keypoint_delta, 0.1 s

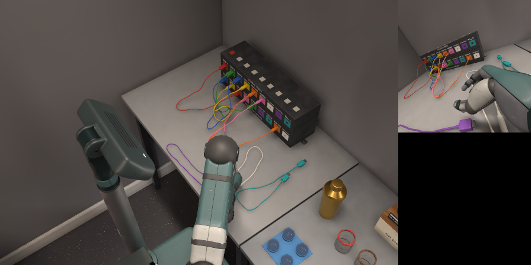R 10 1431 928, -43 44 79, 88 0 48, 17, tips 15 25 124, 15 69 125, 6 44 74. Base. Camera 1497, -5 78 62, 100 6 0

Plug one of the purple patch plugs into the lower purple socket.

R498503498496499498504499503t500500500i499500500m500500500 B500500500
